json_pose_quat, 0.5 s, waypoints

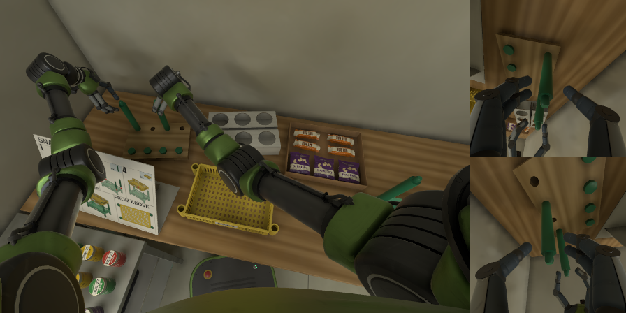R 738 189 188, 21 45 -87, -90 43 0, 50, tips 0 -34 145, 12 32 146, -12 33 147. L 769 378 193, -1 -34 -94, 100 -3 0, 49, tips 0 34 145, 12 -33 146, -12 -33 147. Base. Camera 104 -6 812, 50 -7 -86, -14 -99 0
{"right": {"position": [0.738, 0.189, 0.188], "rotation": [0.218, -0.515, 0.818, 0.137], "gripper": 0.050, "thumb": [0.000, -0.034, 0.145], "index": [0.012, 0.032, 0.146], "middle": [-0.012, 0.033, 0.147]}, "left": {"position": [0.769, 0.378, 0.193], "rotation": [0.122, 0.707, 0.686, -0.126], "gripper": 0.049, "thumb": [0.000, 0.034, 0.145], "index": [0.012, -0.033, 0.146], "middle": [-0.012, -0.033, 0.147]}, "base": [0.000, 0.000, 0.000]}

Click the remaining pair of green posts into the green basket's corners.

{"right": {"position": [0.746, 0.201, 0.158], "rotation": [0.220, -0.514, 0.817, 0.137], "gripper": 0.049, "thumb": [0.000, -0.034, 0.146], "index": [0.012, 0.033, 0.146]}, "left": {"position": [0.769, 0.362, 0.161], "rotation": [0.124, 0.705, 0.687, -0.126], "thumb": [0.000, 0.033, 0.145], "index": [0.012, -0.032, 0.146]}}
